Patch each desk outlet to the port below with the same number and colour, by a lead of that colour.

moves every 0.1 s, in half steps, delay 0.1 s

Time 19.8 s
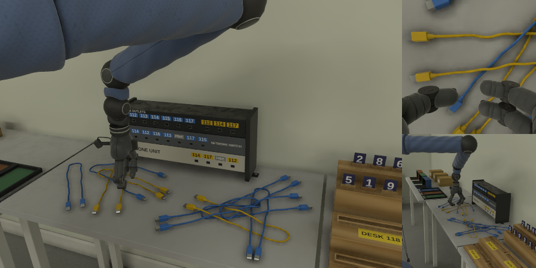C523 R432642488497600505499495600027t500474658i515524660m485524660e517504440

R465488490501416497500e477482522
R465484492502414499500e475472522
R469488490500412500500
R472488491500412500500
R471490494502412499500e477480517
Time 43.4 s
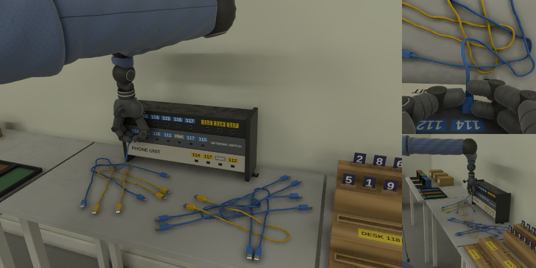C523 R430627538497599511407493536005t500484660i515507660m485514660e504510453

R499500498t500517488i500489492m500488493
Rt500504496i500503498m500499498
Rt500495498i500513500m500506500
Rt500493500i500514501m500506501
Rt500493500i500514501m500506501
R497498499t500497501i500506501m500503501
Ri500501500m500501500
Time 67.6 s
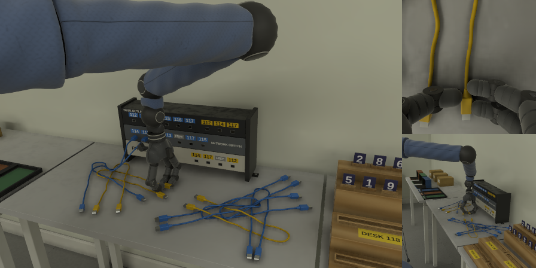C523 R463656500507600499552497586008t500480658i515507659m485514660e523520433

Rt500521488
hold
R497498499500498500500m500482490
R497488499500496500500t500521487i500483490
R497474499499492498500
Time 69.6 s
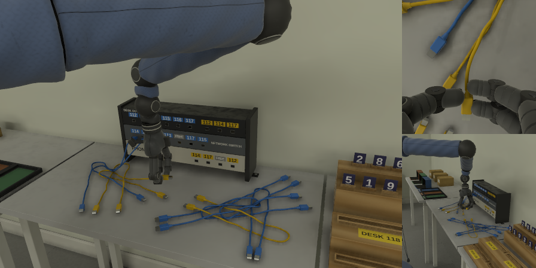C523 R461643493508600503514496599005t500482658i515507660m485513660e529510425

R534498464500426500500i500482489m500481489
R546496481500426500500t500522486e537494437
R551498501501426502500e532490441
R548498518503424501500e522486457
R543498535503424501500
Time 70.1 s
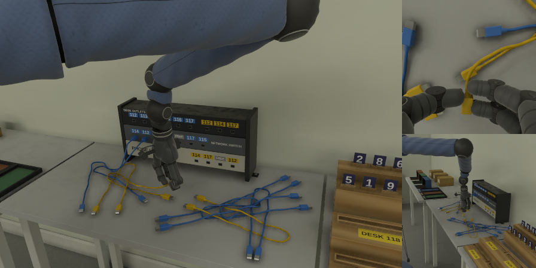C523 R469644483504600508450495586005t500483658i515506659m485513660e538507411

R536492550503428501500
R528492556503440501500
R522494554502452499500e489492520
R523494560500472500500e485496529
R524496566e480498538
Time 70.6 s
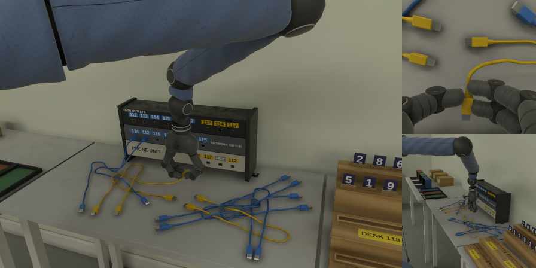C523 R480644496496599510408493537005t500483658i515506659m485513660e538505410

R521500556t500519488i500485491m500483491
R514498540502500499500t500517490i500486492m500485492
R507500519t500519488i500485491m500483491
Rt500516491i500487493m500485493
hold
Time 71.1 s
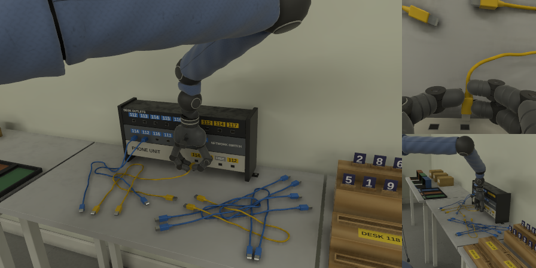C523 R485644508495599510406493533005t500482659i515506660m485513660e534505417

R497496499502500499500
Rm500485492
R500498504501500497500
R500500509502502495500
R501500511
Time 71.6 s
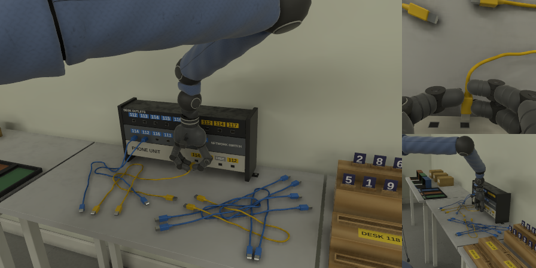C523 R485644509496599511406493533005t500482659i515507660m485513661e534505417

R500498509
R501496506
R502496504
R502496504
R500496504
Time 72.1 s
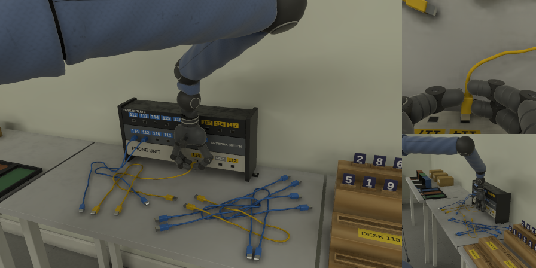C523 R486644512498599511406494534005t500482659i515507660m485513661e533505419

R500496504
R500498504
R501498506
R502496508t500519488i500485491m500483490
Rt500521486i500484490m500482489
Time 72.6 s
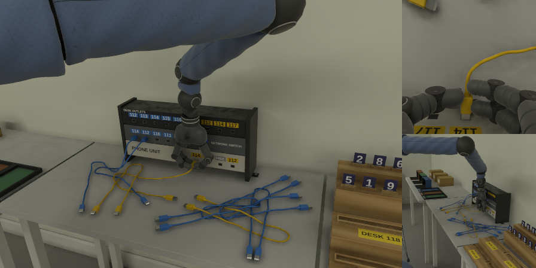C523 R486644513498599511406494534005t500482659i515506660m485513661e533505419

Rt500523485i500482489m500480488
hold
hold
hold
R501496506
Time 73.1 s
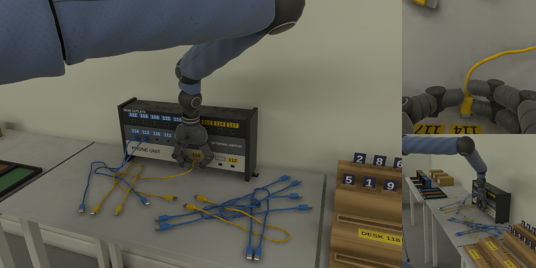C523 R487644514498599511406494534005t500482659i515506660m485513661e532505420

R502496510502500499500
R503494512
R505494515
R506496517
R507496519
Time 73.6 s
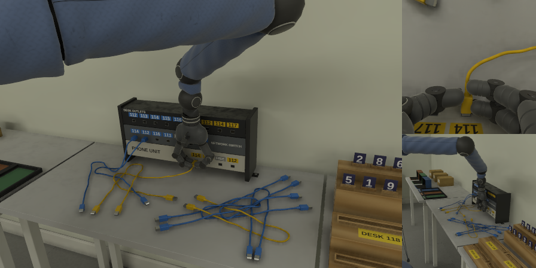C523 R487644514498599512406494534005t500482659i515506659m485513661e532506420

R507496519
R507496521
R508496523e491498513
R510496526
R509496529
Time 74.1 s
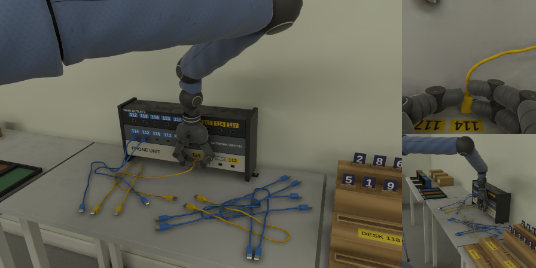C523 R487644515498599511406494534005t500482659i515506659m485513661e532505421

R511496533
hold
hold
R505498515
R500498500
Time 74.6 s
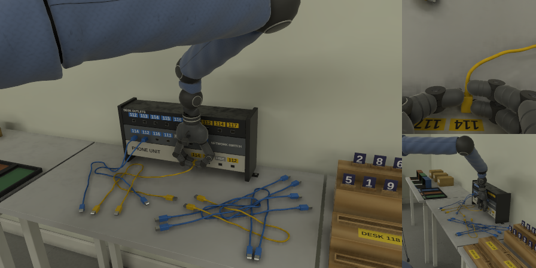C523 R487644516498599511406494534005t500482659i515506659m485513661e531505422

R498498496
hold
R497496499
hold
hold
R497498499t500521486i500485491m500483489
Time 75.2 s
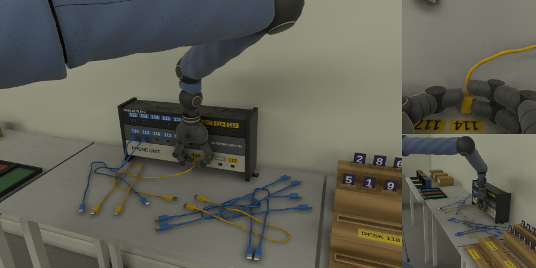C523 R487644515498599512406494534005t500482659i515506659m485513661e532505420

R498498501t500511493i500496496m500493494
Rt500500498i500510500m500504498
Rt500495500i500514501m500508499
Ri500515501m500508499
Rt500495501i500510502m500506500
Rt500498500i500503501m500502500
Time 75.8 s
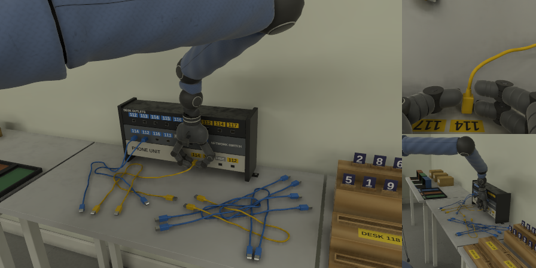C523 R487644515498599512406494534018t500479659i515518659m485519660e532505420

Rt500500499
Rt500501500
Rt500501500i500499500
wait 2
R494484492
R490464478
R478448457500498500500t500498500i500502500m500502500e515472471
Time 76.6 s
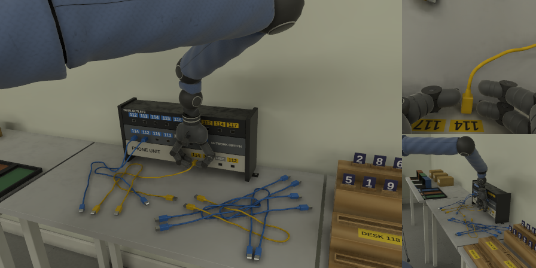C523 R487643515498599512406494534021t500478659i515521660m485521660e532505420

R466444434500492500500
R458454433499478498500t500497500i500503500m500503500
R460476446497460499500
R460492461497442499500m500501500e502490495
R458502462497424499500e498486501
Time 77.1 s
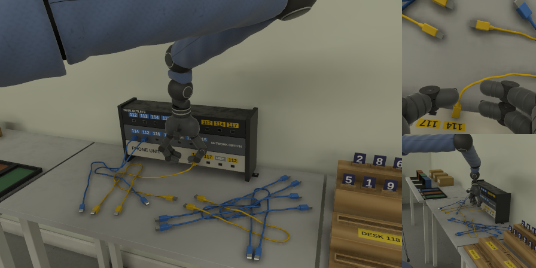C523 R479632501497599512402495519027t500475659i515524660m485524660e537498411

R456500461497416499500e503506497
R453498464497412499500e504520498
R453498464497412499500e497510508
R452496467499414498500e490490518
R447496467499412498500e487484524
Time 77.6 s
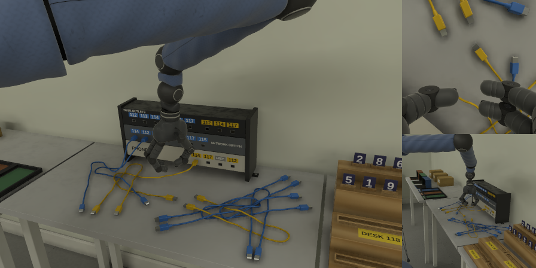C523 R468633492492599506415496447027t500474659i515524660m485524660e536498412

R448494469499412498500e479480532
R448492469499412498500e477480532
R448490469500412500500e476480533
R448490469500412500500e471478538
R449490471499414498500e476494535
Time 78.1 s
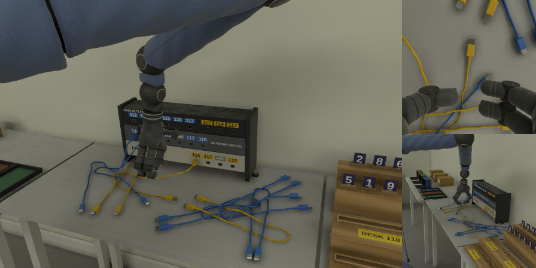C523 R455632483491600499480497402027t500474659i515524660m485524660e531492420

R446492470499414498500e483516530
R446492470500412500500e475510536
R446494470500412500500e468492541
R446496470500412500500e460484547
R449506471500414500500e461492544
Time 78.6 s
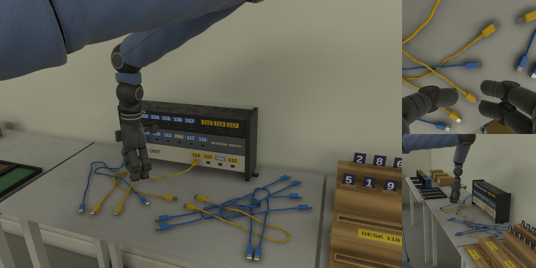C523 R442630475496600493557497418027t500474659i515524660m485524660e523490430

R453514473502414499500e463504543
R461528476500420500500e478540534
R476538487500432500500e488552526
R490546493500450500500e494548516
R496548495502468499500e491536515
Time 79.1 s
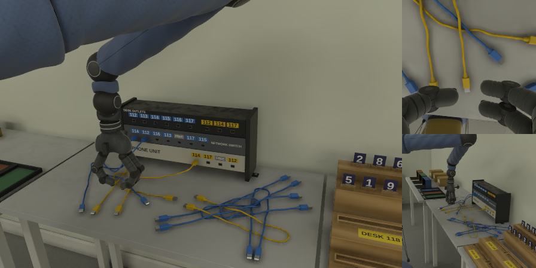C523 R432636469502600492597496477027t500474659i515524660m485524660e515494441

R497536497502486499500
hold
R497502499500500500500
hold
hold
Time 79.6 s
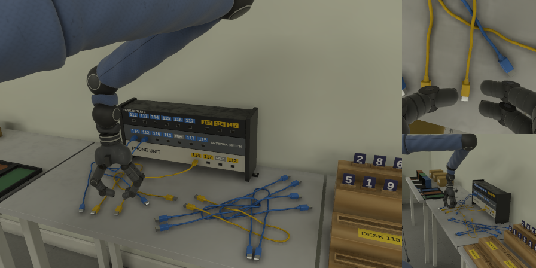C523 R431644469503600493600496492027t500474659i515524660m485524660e513500444

hold
hold
R500496500
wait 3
R498516496500498500500
R499536494500496500500
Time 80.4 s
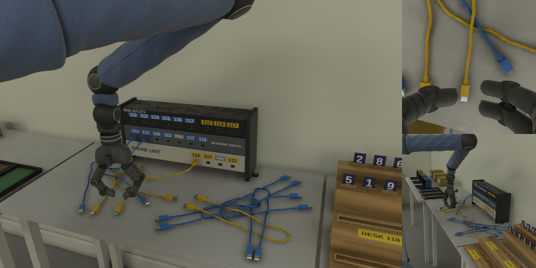C523 R431644469503600493600496492027t500474659i515524660m485524660e513500443

R499548494500496500500e509558496
R497546495
R498536496500498500500e513558490
R497522499
R499510498
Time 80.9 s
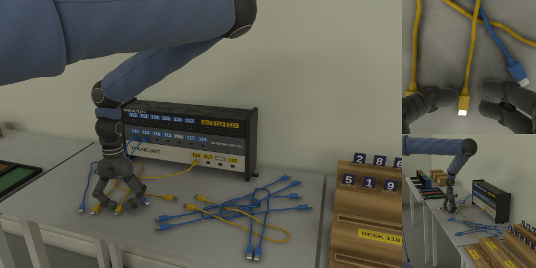C523 R432655468503600493600497495027t500474659i515524660m485524660e514511443

hold
hold
Rt500504501i500497501m500496500
Rt500505501i500496501m500495500
hold
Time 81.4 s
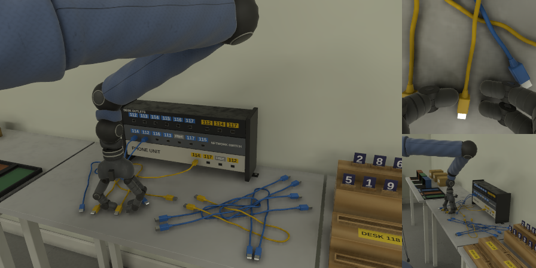C523 R432656468503600493600497495026t500475658i515523659m485524660e515513443

Rt500503501i500496501m500495500
Ri500496501m500495500
Rt500502500i500496501m500495500
Rt500503500i500496501m500495500
Ri500496501m500495500
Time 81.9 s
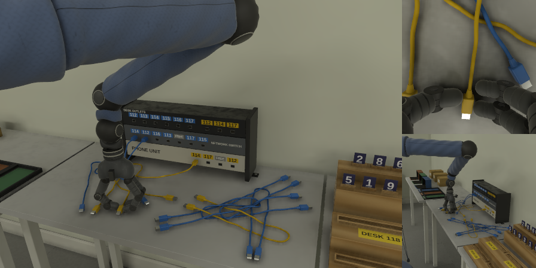C523 R432656469503600493600497495014t500480658i515517659m485516660e515513442

R497502497t500498501i500496501m500501500
Ri500496501
Ri500496501
Ri500496501
Ri500496501
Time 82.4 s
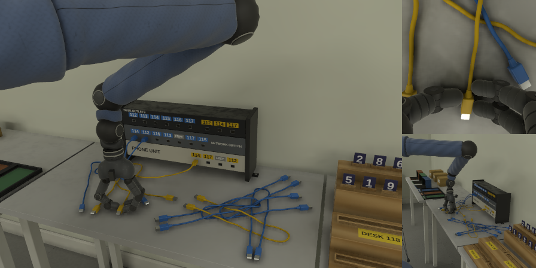C523 R432656469503600493600497495011t500481658i515512659m485516660e515513442

Ri500496501
Ri500496501
Rt500504499i500498499m500497498
Rt500513494i500493496m500490495
Rt500520489i500487492m500484492
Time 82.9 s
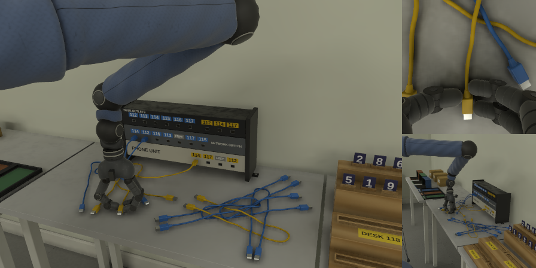C523 R432656468503600493600497495010t500480658i515508659m485516660e515513442

Rt500521488i500485491m500483491
Ri500484491m500483491
hold
R495490498
R497478497
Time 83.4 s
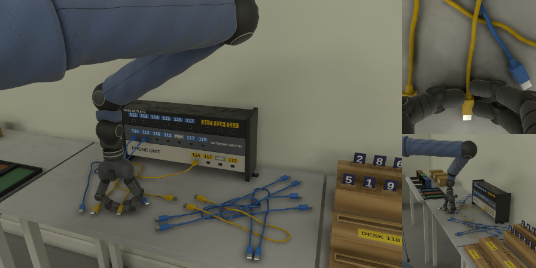C523 R432656468503600493600497495005t500484657i515508658m485515659e515513443

R500464500t500518489i500484491
R504454505t500515491i500487493m500486493
R510452508t500514493i500488494m500487494
R513458509
R508474507t500514492
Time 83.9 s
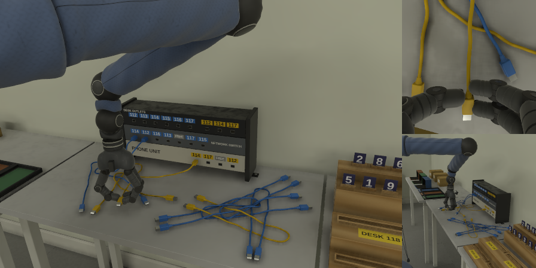C523 R433648469503600493600497495006t500484657i515509659m485515660e517507441

R501490502
R497498499500500500500
hold
R499494498500502500500
R504480500500514500500e507486490
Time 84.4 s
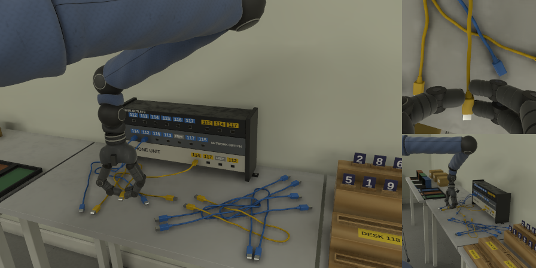C523 R434644470503600493600497495006t500484658i515509660m485515660e518505439

R512464501499530498500
R523456503501548497500
R533458505499560498500t500516491i500486492m500486492
R543474507499568498500t500518489i500485491m500484491
R550490508498570496500t500519488i500483490m500482490e535506456
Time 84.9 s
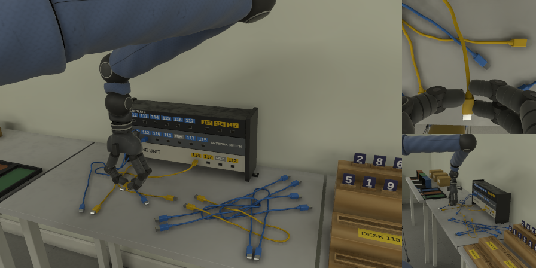C523 R440636471501600492591496458006t500484658i515509660m485515660e523501433

R550498508498572496500t500520488e533508456
R547496507498572496500i500482490e531508457
R545496506498572496500m500482490e529512458
R543498507498572496500e529516458
R542500505498572496500e527516459
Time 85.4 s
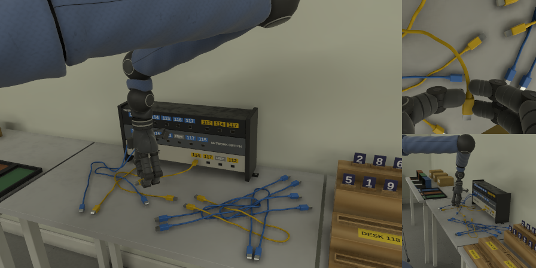C523 R452635473498600491551493414005t500484658i515508660m485515660e531502422

R543498507497574499500e529514454
R543498507497574499500e527516454
R540498506497572499500e523514459
R540496506497570499500
R541496508497572499500
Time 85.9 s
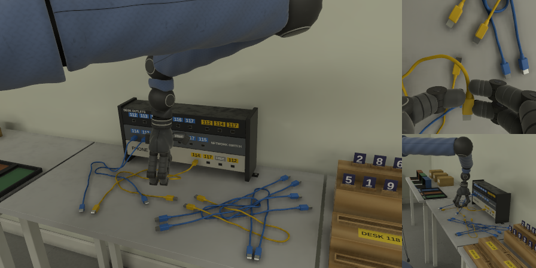C523 R465636475492599492480490402005t500484658i515508660m485515660e538506411

R542496509497574499500
R542498509497574499500e519512460
R540498510498572501500e520510458
R541496512498572501500e520512458
R542498514498572501500e517518461
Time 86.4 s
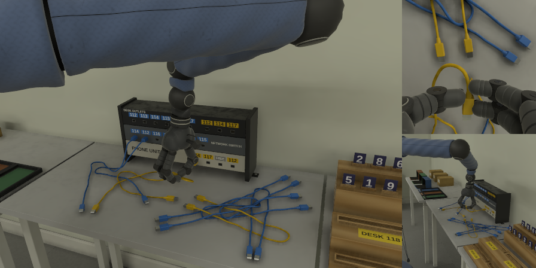C523 R476636478488599496424488436005t500484658i515508660m485515660e543509400

R541498518498572501500e515514467
R540498526499574503500e513514470
R537498532499572503500e511516480
R534496541501570502500e506514493
R529498548500568500500
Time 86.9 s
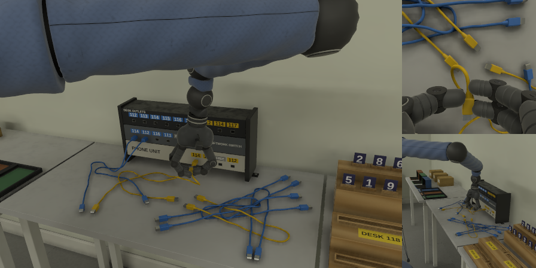C523 R487636485485599503401485497005t500484658i515508660m485515660e546512392

R521498550501556502500
R517504547501544502500
R519518551502524499500
R517532552
R514532544
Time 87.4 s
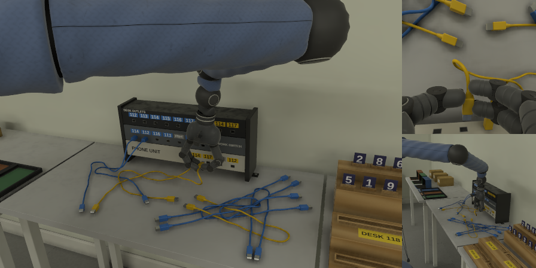C523 R494639499486599509408484535005t500484658i515508660m485515660e544516396

R512522530500500500500e487510530
R504508514
Rt500518490i500484491m500484492
R497498497t500515492i500487493m500486494
Rm500486493
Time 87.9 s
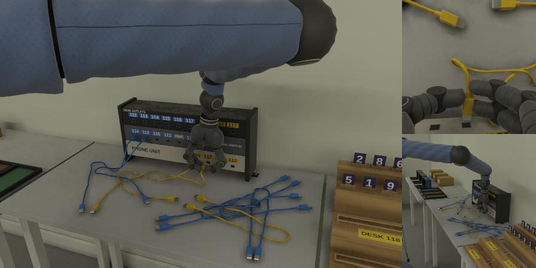C523 R496643505486599509408484535005t500484658i515508660m485515660e542518402

R497498499
hold
R499498503502500499500
R500500509503500497500
R501500511
R500498509
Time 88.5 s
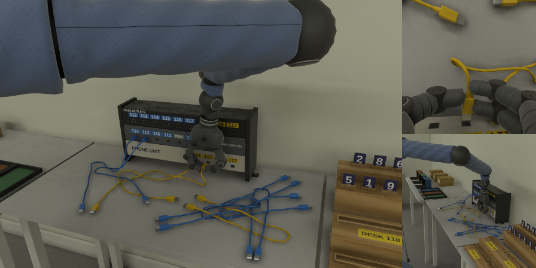C523 R496644506487599510407485534006t500484658i515508660m485515661e542518402

R501496506
R500498504
R500498504
R500498504
R501498506
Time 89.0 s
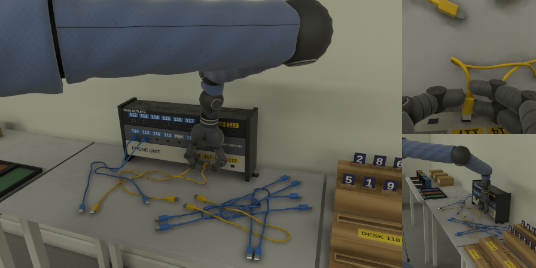C523 R497644508488599510407485535006t500484658i515508660m485515661e541518404

R500498504
R501498506t500517490i500485491m500484492
R502498508t500519488i500483490m500483490
R502498508t500521486i500482488m500481489
R501498506499500498500
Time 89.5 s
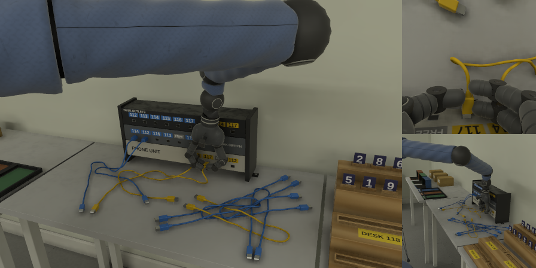C523 R497644509488599510407485534005t500484658i515508660m485514660e540518405

hold
Rt500521487
hold
R500498504502500499500
R502498508505500497500
R503498512507500497500
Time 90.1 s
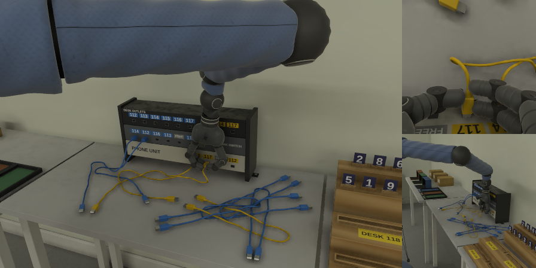C523 R497644510488599511407485534005t500484658i515508660m485514660e540518405

R504498514
R503498516503502497500
R504496518503502497500
R504496518
R504496518
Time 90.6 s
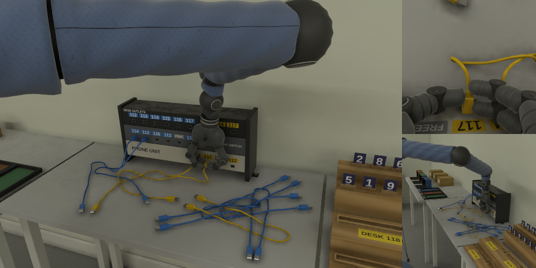C523 R498644511490598515407485533005t500484658i515508660m485514661e541519404

R506496522
R507496525
R508496527
R510496531
hold
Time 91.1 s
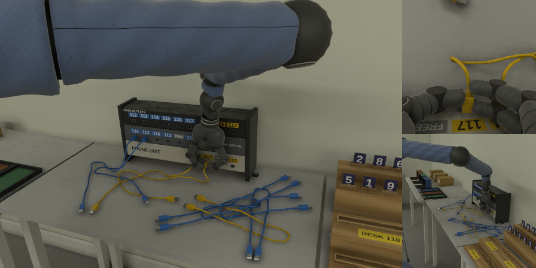C523 R498644512490598515407485533005t500484658i515509660m485514660e541519404

R512496530
hold
hold
R505496515
R498496501e499490503
R497496497497500499500e499492503
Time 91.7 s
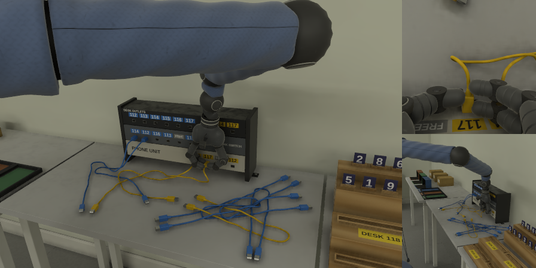C523 R498644512490598516407485533005t500484658i515509660m485514660e541520403

hold
R496496500
hold
hold
Rt500519488i500484490m500483490
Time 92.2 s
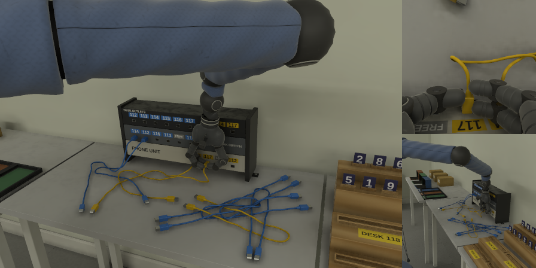C523 R498644511489598515407485533005t500484658i515509660m485514660e541518403

Rt500509494i500495495m500492495
Rt500498499i500508499m500503498
Rt500494501i500512500m500507500
R497496499t500494501i500512501m500507500
Rt500495501i500508501m500506501
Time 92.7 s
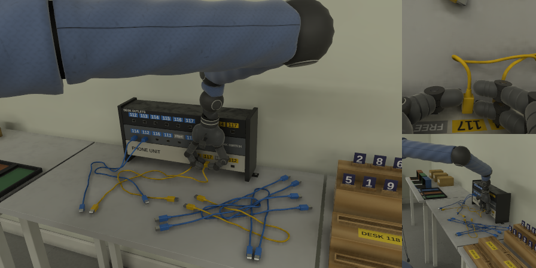C523 R498644511490598515407485533015t500480658i515517660m485518659e541518403

Rt500498500i500503500m500505500
hold
Rt500501500i500499500m500503501
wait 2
Rm500501501
R495488494
R489468481m500500502
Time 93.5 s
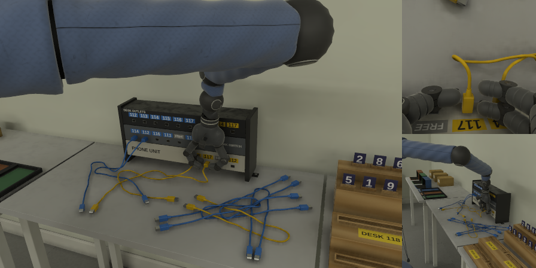C523 R498644511490598515407485533021t500478659i515521660m485522659e541518403

R483450459t500498500i500502500m500502501
R477442431500498500500m500501500
R479452426499488498500t500497500i500503500
R489472441497470497500e511480471
R497490455496450495500e508482488
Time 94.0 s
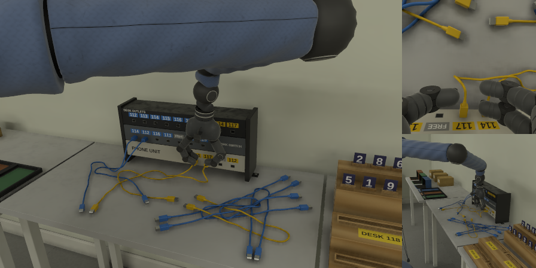C523 R494633498490598515405486527026t500475659i515523660m485524661e546514393

R500498456496432495500e504486489
R502500451497422493500e504486489
R504504446498418492500e503492488
R503506448498418492500e504494489
R503514450501418493500e502492490
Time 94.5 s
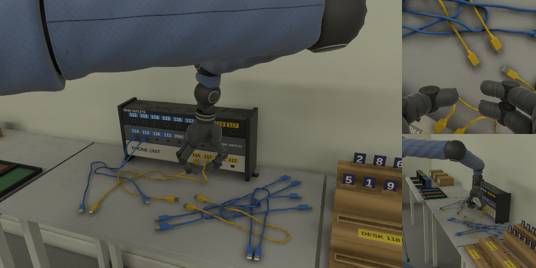C523 R495633485490599506407492464027t500475659i515524660m485524661e547510388

R505518458501426493500e501498493
R505522467502438495500e500500496
R505532473500456496500e501514497
R509532481501478497500e503518492
R506530484502492499500e501514493
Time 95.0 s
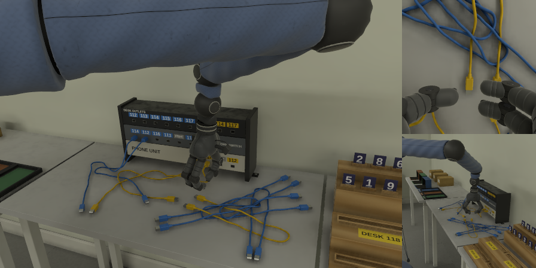C523 R497639476492600502438497421027t500475659i515524660m485524660e548509386

R502516490500498500500e504510494
hold
hold
hold
hold
